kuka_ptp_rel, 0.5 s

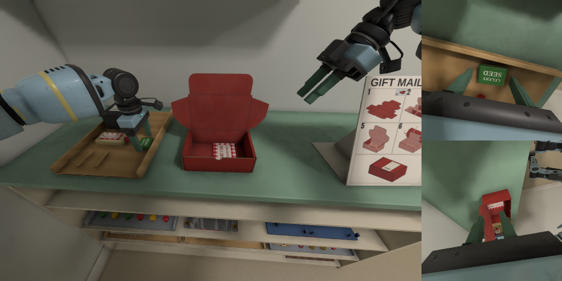R joints 149 40 -100 67 -47 90 -59, 599 -230 224, -1 50 -86, -100 0 1, 34. L joints 132 37 -100 74 99 -88 -54, 621 271 31, 0 -1 -100, -100 0 0, 81. Torso joints 330. Base. Camera 223 4 379, 76 4 -65, 5 -100 0

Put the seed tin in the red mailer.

L: PTP_REL {A1 -0.75, A2 0.07, A3 -0.05, A4 0.14, A5 -0.44, A6 0.66, A7 0.07}
L: GRIP(75.1)
